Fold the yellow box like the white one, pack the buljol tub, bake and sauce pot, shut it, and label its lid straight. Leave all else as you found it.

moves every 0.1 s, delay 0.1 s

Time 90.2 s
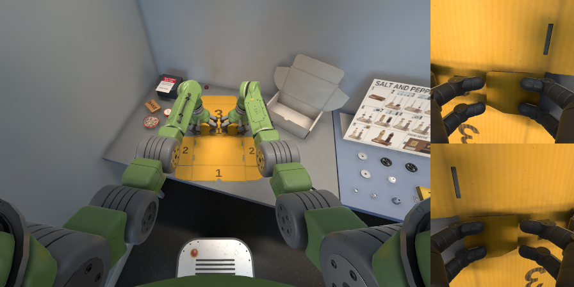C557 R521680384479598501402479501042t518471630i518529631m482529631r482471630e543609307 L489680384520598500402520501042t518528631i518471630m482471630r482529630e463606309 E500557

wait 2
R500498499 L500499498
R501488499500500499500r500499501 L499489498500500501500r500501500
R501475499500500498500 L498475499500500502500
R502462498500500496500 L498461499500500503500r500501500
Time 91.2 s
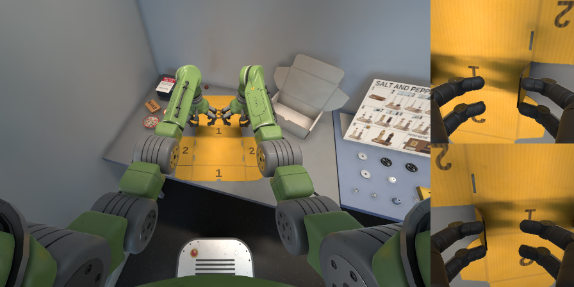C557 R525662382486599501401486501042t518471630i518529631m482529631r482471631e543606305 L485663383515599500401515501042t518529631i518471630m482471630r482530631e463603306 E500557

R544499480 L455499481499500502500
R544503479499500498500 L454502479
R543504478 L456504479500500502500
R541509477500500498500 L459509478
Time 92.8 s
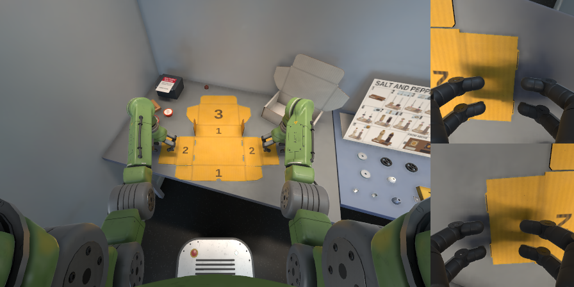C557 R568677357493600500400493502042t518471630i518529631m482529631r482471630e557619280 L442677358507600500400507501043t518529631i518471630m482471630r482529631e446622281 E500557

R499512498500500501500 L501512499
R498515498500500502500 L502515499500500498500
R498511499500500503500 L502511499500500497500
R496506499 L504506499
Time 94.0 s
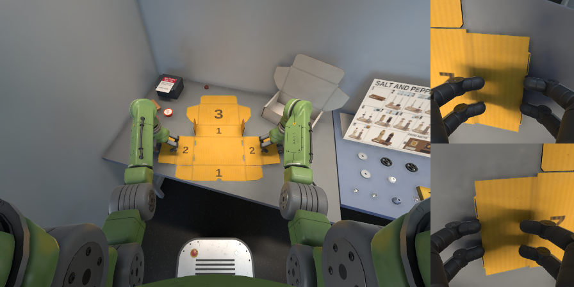C557 R565677356490600500401490502046t518467632i518529631m482529631r482468632e557619280 L445677358510599500401510501046t518533632i518471630m482471630r482532631e447622281 E500557

R485482499500500501500 L514482499t500493498r500495499
R482484499t500508497r500506498 L518484499t500492498
R480487499t500509497 L520487499r500494498
R478490499r500506499 L522491499t500491498r500494499
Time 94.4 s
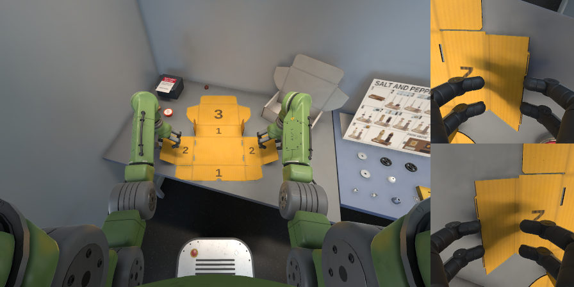C557 R561669357491600501400490502045t518468631i518529631m482529631r482469631e555617281 L450669358510600500400510501045t518532631i518471630m482471630r482531631e449618282 E500557

R477494499t500507499r500505500 L523494499
R476497499 L524497499
R476499499r500500501 L523500499
R485501499t500500501r500498502 L515501499t500500501r500501502
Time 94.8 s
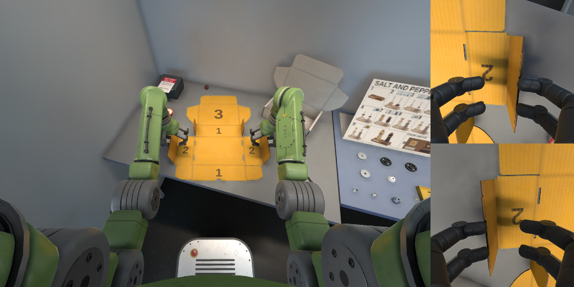C557 R552665357490600501400490502037t518476629i518529631m482529631r482475628e553616281 L458665358510600500400510501037t518524629i518471630m482471630r482525628e452616283 E500557

R499501499t500499501r500497502 L502501499t500502502r500503503
R509497497t500498502r500496503 L491498497t500503502r500504503
R514492493t500497502r500495503 L485493493t501503502r500504503
R511491482t500497501 L489492482t500503501r500503502
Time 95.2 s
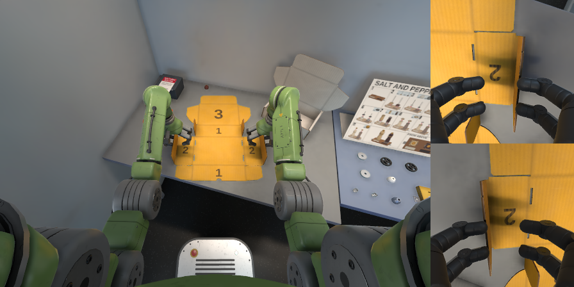C557 R550664357490599500401490502038t518475630i518529631m482529631r482474630e552616281 L460664358510599500401510501038t518525630i518471630m482471630r482526630e452616282 E500557

R501495466t500497500r500498500 L497495467t500503500r500501500
R494500455 L505500455
R492502452r500500499 L508501452r500500499
R491509458t500499500e496504462 L508509458e502510463
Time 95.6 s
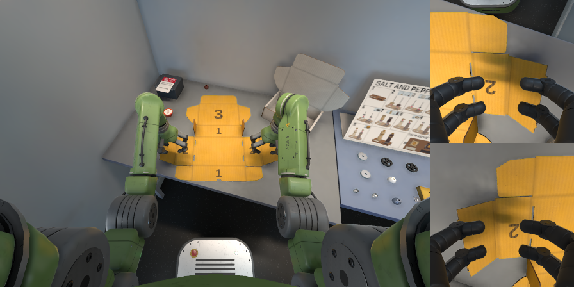C557 R552662344489599501401489502041t518472631i518529631m482529631r482471631e552617268 L458662345511599500401511501042t519529631i518471630m482471630r482529631e451617269 E500557

R491521468e498500481 L508521467e501516469
R492529480 L507529480
R494532492 L505532493
R497524499 L503524500
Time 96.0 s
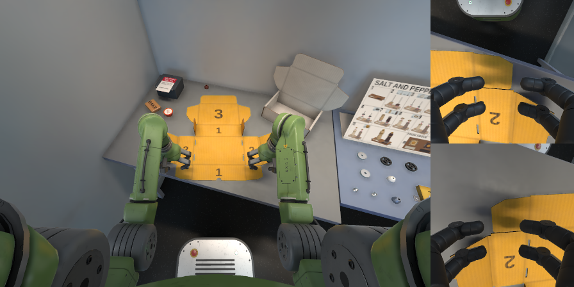C557 R548669331489599500401489502042t518471630i518529631m482529631r482471631e551620255 L462669332511599500401511501042t519529631i518471630m482471630r482529631e452623256 E500557

R499511501 L502511500
hold
R500499498 L500499498
hold
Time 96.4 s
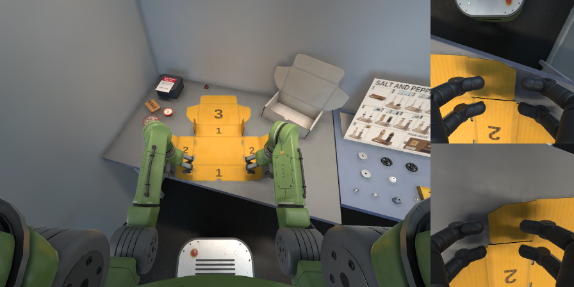C557 R547676330489599500401489502042t518471630i518529631m482529631r482471631e550623253 L462676331511599500401511501042t519529631i518471630m482471630r482529631e452625255 E500557

hold
hold
L500501500
hold
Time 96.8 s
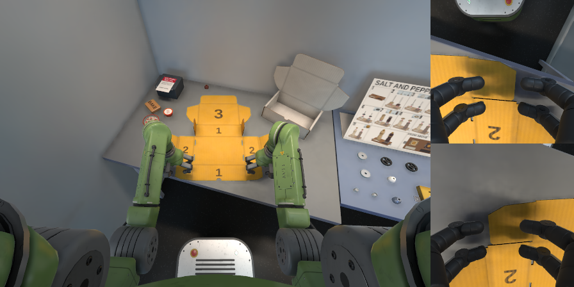C557 R547676330489599500401489502042t518471630i518529631m482529631r482471631e550623253 L462676331511599500401511501042t519529631i518471630m482471630r482529631e452625255 E500557

hold
L499499499
hold
R500501499 L500501499
R499508499 L501508499
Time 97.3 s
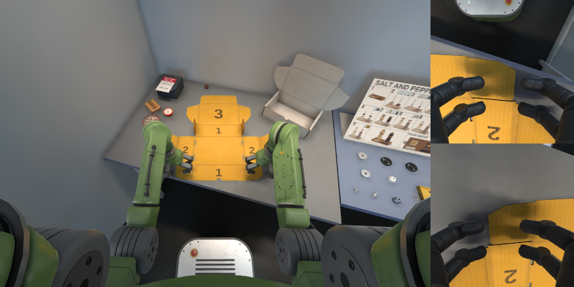C557 R547676330489599500401489502042t518471630i518529631m482529631r482471631e550623253 L462676331511599500401511501042t519529631i518471630m482471630r482529631e452625255 E500557

R499515499 L502514499
R499515499 L502514499
R498509500 L502510499
R495504500 L505504499
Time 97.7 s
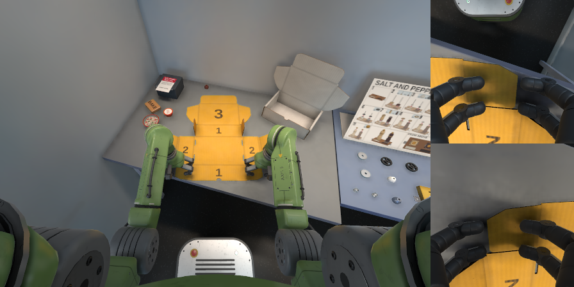C557 R547681330489599500401489502042t518471630i518529631m482529631r482471631e550624253 L463681331511599499401511501042t519529631i518471630m482471630r482529631e452627255 E500557

R492501499 L508502498
R493498498 L506499499
R496494498 L504495499
R497490499t500503500 L504491499
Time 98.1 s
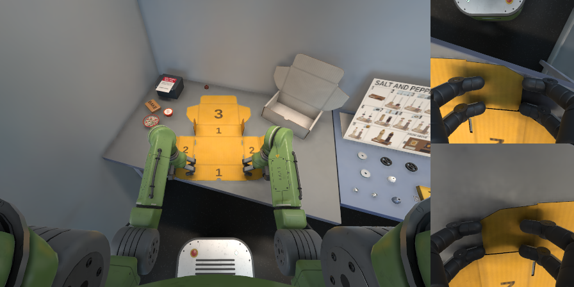C557 R545681331490599501401490502045t518468631i518529631m482529631r482469631e550625254 L465681332510600500401510501044t519531631i518471630m482471630r482531631e452627255 E500557

R496486499t500504499r500503500 L504486499t500496499
R493483498t500505499 L507482499
R490481498t500506498r500504499 L510480499t500494498r500496499
R487480499t500507498r500505499 L513481499
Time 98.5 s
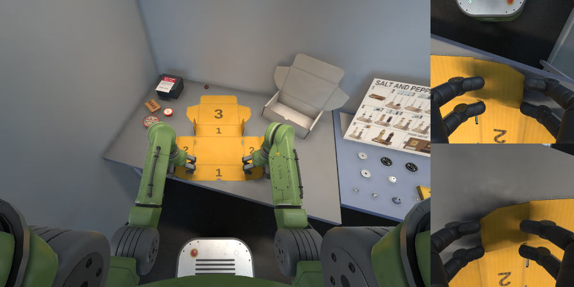C557 R544676330490599501401490502046t518467632i518529631m482529631r482468631e550623253 L466676331510599500401510501046t519533632i518471630m482471630r482532631e452625255 E500557

R484483499t500508498 L516483499t500492498r500494499
R481486499t500509498r500506499 L519486499t500492498r500494499
R480489499t500509498r500506499 L521489499t500491498
R479493499 L521494499r500495500
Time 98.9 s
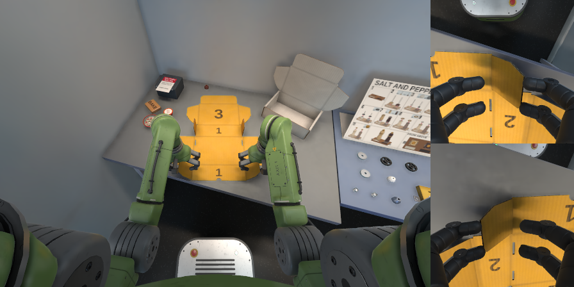C557 R539668331491600501400491501044t518469630i518529631m482529631r482470630e549620255 L471668332509600500400509501044t519531630i518471630m482471630r482530630e453621258 E500557

R481497499 L518498499
R493501499r500499502 L508502499t500497501r500500502
R508505499t500500502r500497503 L494505499t500500502r500503503
R526508499500500503500t500499502r500495503 L474509499499500497500t500502503r500505504
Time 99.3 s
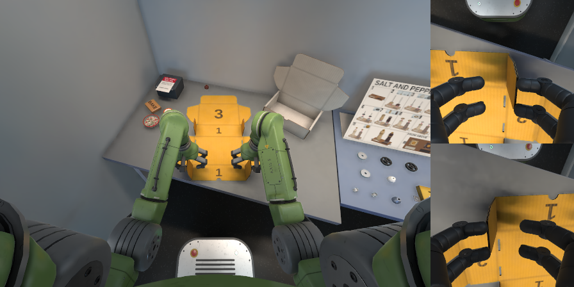C557 R532664331490600501400490501037t518476628i518529631m482529631r482477628e548619256 L477665332510600500400510501037t519524628i518471630m482471630r482523628e454619258 E500557

R537513499500500505500t500498503r500494504 L462514499499500495500t500503503r500506504
R531527499500500507500t500497501r500495502 L469528499500500493500r500506503
R517537499500500508500t500497500r500498500 L483537499501500493500t500503500r500502500
R507527498t500497500 L493527499501500495500
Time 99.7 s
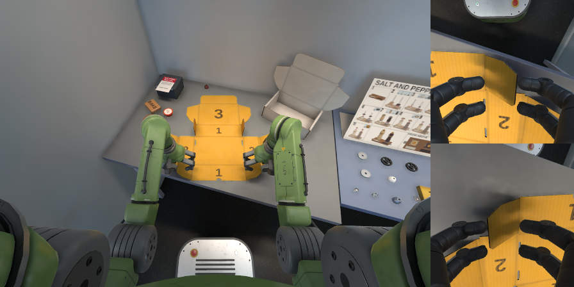C557 R544671330483599500401483501039t518474631i518529631m482529631r482472632e551622254 L465671331517599499401517501039t519526631i518471630m482471630r482528632e452622256 E500557

Rt500498500
R500500499 Lt500501500r500500499
hold
hold
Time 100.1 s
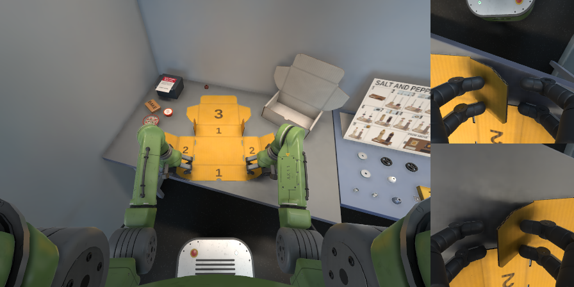C557 R546678330479598500402479501042t518471631i518529631m482529631r482471631e551625254 L463678331521598500402521501041t519528631i518471630m482471630r482529631e451626255 E500557

hold
R493503499 L507503499
R486503499 L514504499
R483491499 L516491499
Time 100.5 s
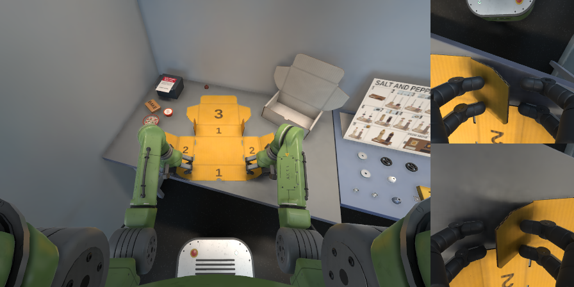C557 R545679330479598500402479501042t518471631i518529631m482529631r482471631e551625253 L465679331521598500402521501042t519529631i518471630m482471630r482529630e451626254 E500557

R482478499 L518477499
R479479499 L522479499
R475488499 L525488499
R474497499 L525497499
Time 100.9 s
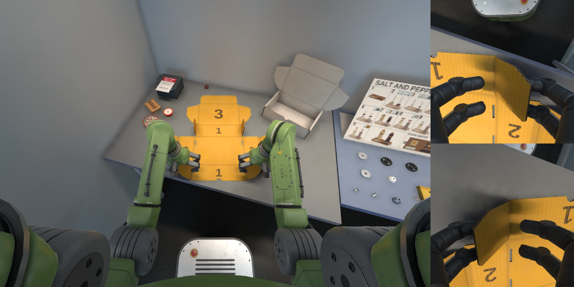C557 R537673330480598501402480501042t518471631i518529631m482529631r482471631e550624254 L473673331521598500402521501042t519529631i518471630m482471630r482529630e452623255 E500557

R476503500 L524503500
R480507500500500501500 L521508499
R483508499 L517509499
R486509499 L514510499
